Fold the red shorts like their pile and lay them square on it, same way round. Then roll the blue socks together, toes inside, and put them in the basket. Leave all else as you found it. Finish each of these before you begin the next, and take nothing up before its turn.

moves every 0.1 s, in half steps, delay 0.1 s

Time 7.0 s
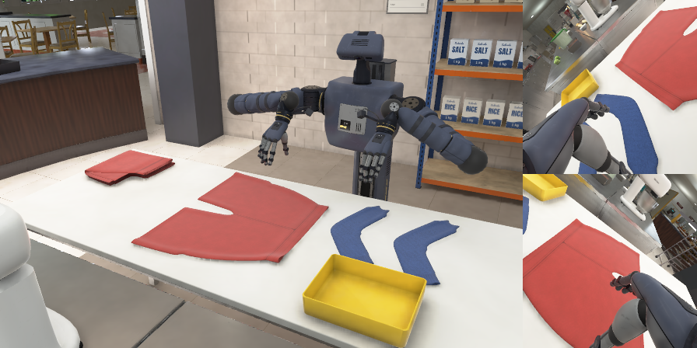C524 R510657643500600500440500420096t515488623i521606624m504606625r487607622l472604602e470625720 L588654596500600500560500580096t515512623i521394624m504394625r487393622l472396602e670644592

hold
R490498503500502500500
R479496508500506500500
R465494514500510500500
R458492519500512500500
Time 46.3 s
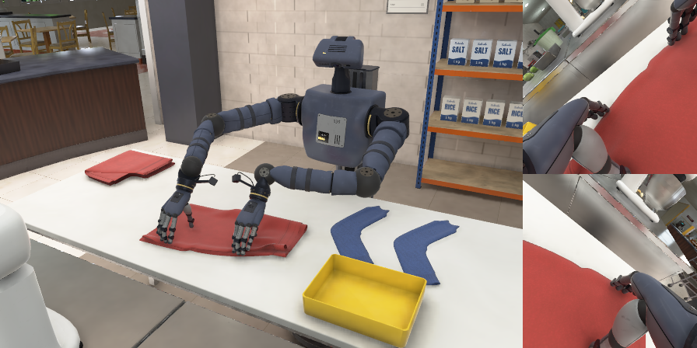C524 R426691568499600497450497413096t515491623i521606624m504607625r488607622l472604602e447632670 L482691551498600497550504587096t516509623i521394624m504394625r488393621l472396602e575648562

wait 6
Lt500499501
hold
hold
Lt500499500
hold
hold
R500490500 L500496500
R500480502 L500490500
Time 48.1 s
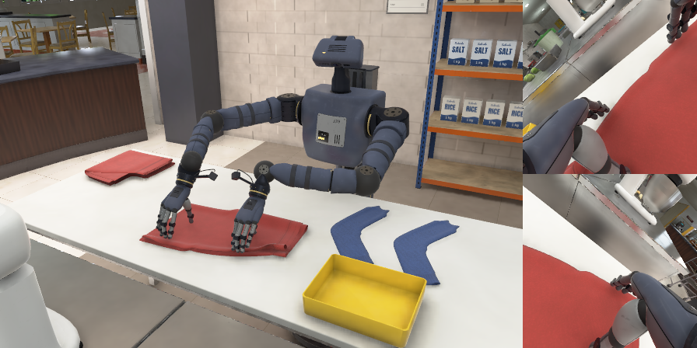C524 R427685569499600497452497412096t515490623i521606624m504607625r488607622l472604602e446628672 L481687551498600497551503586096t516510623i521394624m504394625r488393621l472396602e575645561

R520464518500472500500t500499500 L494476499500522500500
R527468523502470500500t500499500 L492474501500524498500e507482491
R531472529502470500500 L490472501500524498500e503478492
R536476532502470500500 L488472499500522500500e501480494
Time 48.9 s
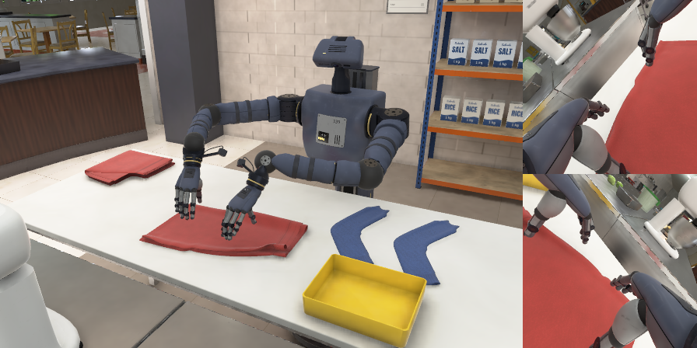C524 R441674580499600498494497400096t515488623i521606624m504607625r488607622l472604602e442626686 L476676551499600498577502564096t515512623i521394624m504394625r488393621l472396602e575639560

R540494536502470500500 L472486499500522500500e483490508
R542496534502470500500 L472490499500522500500
R540500534502470498500 L472492501500524500500
R538502532502470498500 L474496499500522500500
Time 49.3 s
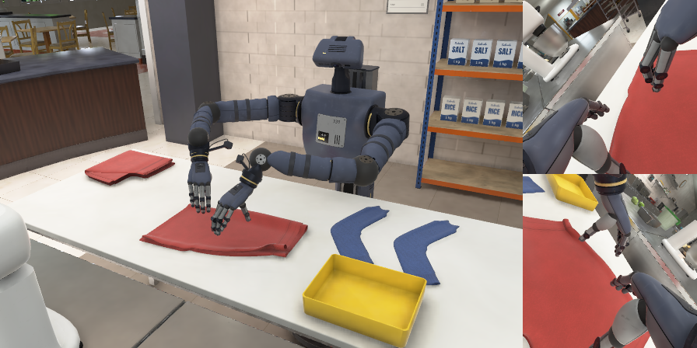C524 R450673588500600498517499401096t515488623i521606624m504607625r488607622l472604602e442625692 L470674551499600499587502550096t515512623i521394624m504394625r488393621l472396602e571637562

R536502530502470500500 L474496499500522500500
R533502528502470500500 L476498501500522500500
R531502525502470500500 L478500500500524500500
R527502523500470500500 L480500500500524500500
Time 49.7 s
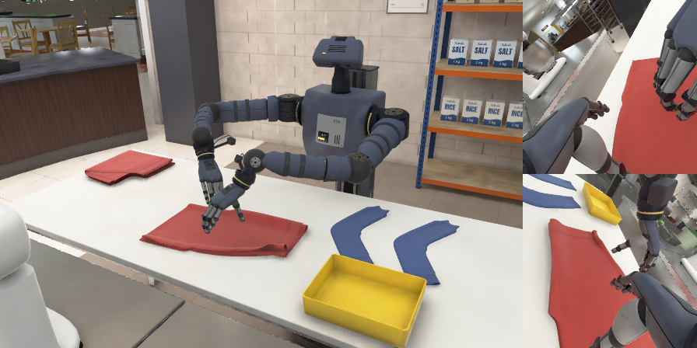C524 R457673595500600499539500408096t515488623i521606624m504607625r488607622l472604602e441627695 L464673551499600499594501534096t515512623i521394624m504394625r488393621l472396602e566636565

R522502520500470498500 L482500500502522500500
R518502514502472498500 L488502499500520500500
R511502507502482500500 L494502499500512500500
L498502500500504500500
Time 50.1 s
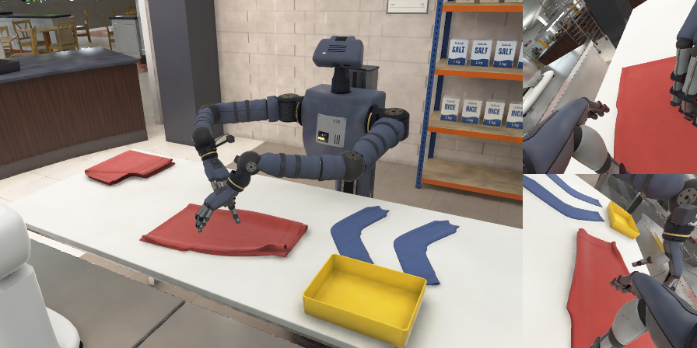C524 R462674598500600500557499418096t515488623i521606624m504607625r488607622l472604602e442628695 L461673551499600499598501519096t515512623i521394624m504394625r488393621l472396602e563636567

hold
hold
hold
hold
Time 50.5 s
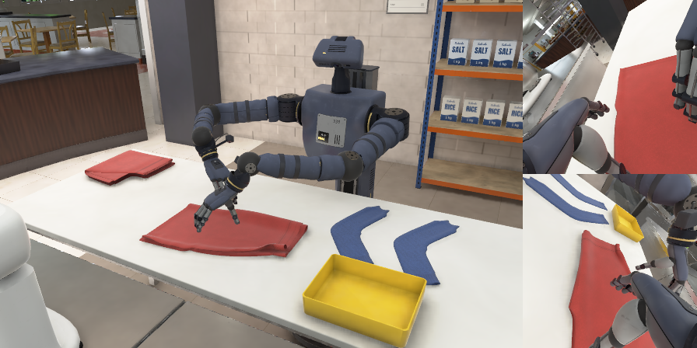C524 R462674598500600500558500418096t515488623i521606624m504607625r488607622l472604602e442628695 L461674551499600499598501518096t515512623i521394624m504394625r488393621l472396602e563636567

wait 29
R502500500 L502498498
R504500498 L504498496 B500500499
B500500497
R502500498500498500500 L504500498 B500500495
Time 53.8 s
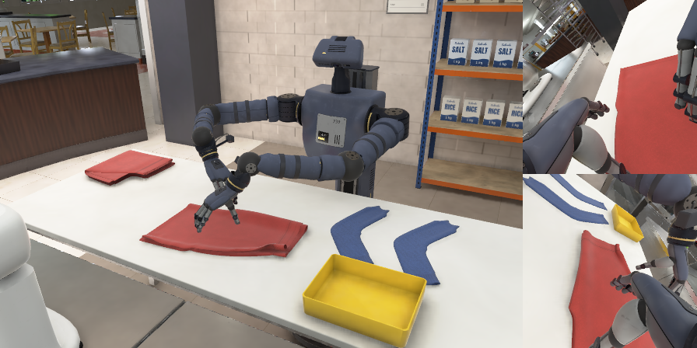C524 R462674598500600500558500418096t515488623i521606624m504607625r488607622l472604602e442629695 L461673550499600499598501518096t515512623i521394624m504394625r488393621l472396602e563636567

R502500496 L506500497500498500500 B500500493
R505500493500498500500 L509500493 B500500491
R509500489500498500500 L513500489500498500500 B500500489
R511498487500496500500 L515500486500496500500 B500500487
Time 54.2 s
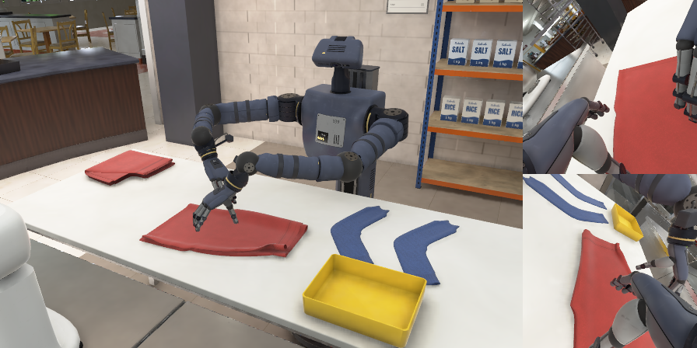C524 R461674600500600500557500418096t515488623i521606624m504607625r488607622l472604602e442629697 L459673552499600499599501516096t515512623i521394624m504394625r488393621l472396602e562636566

R512498483500496500500 L518500484 B500500486
R512500481500496500500e501494476 L522500479500496498500 B500500485
R516500478500494500500 L525500475500494500500 B500500483
R517498476500494500500 L527498475500494500500 B500500482
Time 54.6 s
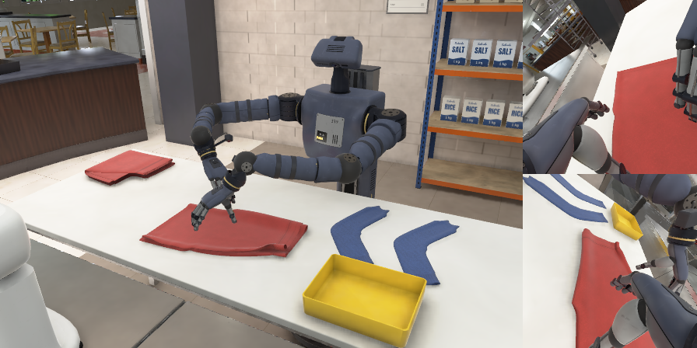C524 R460674601500600500556500417096t515488623i521606624m504607625r488607622l472604602e443628698 L458674553500600499599501516096t515512623i521394624m504394625r488393621l472396602e561637564

R519500474500494500500 L529498473500494500500 B500500481
R521500470500494500500 L533500470500492500500e532496476 B500500480
R523500467500492500500 L535502470500492500500 B500500478
R523500467498492500500 L537500468500492500500 B500500478
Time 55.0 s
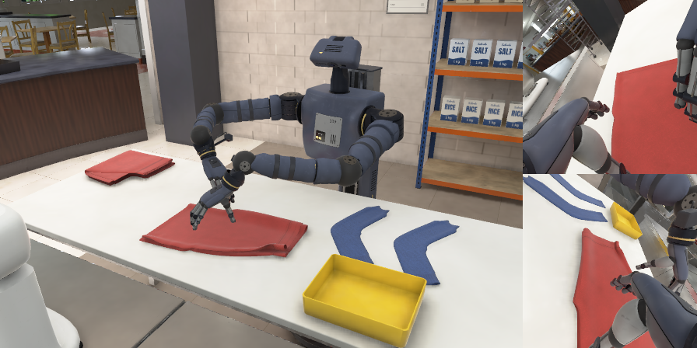C524 R460674602500600500555500417096t515488623i521606624m504607625r488607622l472604602e445628699 L457673554499600499599501515096t515512623i521394624m504394625r488393621l472396602e560637560

R524500467498492500500 L538500466502492500500 B500500477
R524500465500492500500 L540500463502492500500 B500500476
R526500463500490500500 L540500461500490500500 B500500476
R526500461500490500500e507496453 L542500459500490498500 B500500476
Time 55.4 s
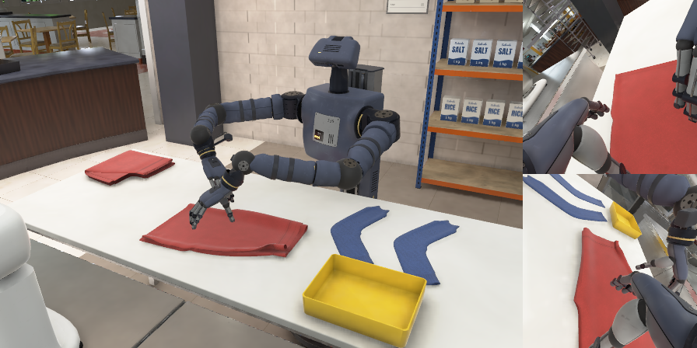C524 R459674603501600500555500417096t515488623i521606624m504607625r488607622l472604602e447629700 L456674555499600500599501515096t515512623i521394624m504394625r488393621l472396602e560638556

R528498459500490500500e507492457 L544498459500490498500 B500500476
R528498459500490500500 L544498461500490500500 B500500475
R528500461500490500500 L544500461500490500500 B500500476
R528498461498490500500 L542500459500492500500 B500500476
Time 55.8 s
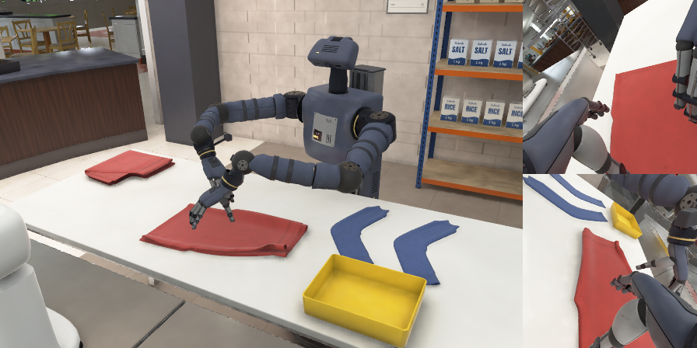C524 R459674602501600500555500417096t515488623i521606624m504607625r488607622l472604602e450629699 L456673555499600499599501515096t515512623i521394624m504394625r488393621l472396602e559639553

R528500461500490500500 L544502459500492500500e542494477 B500500477
R526500461500492500500 L544500461500490500500e542492477 B500500477
R526500463500492502500 L542498461500490500500e540502481 B500500478
R526502463500490502500 L540500461500492500500e538506484 B500500478
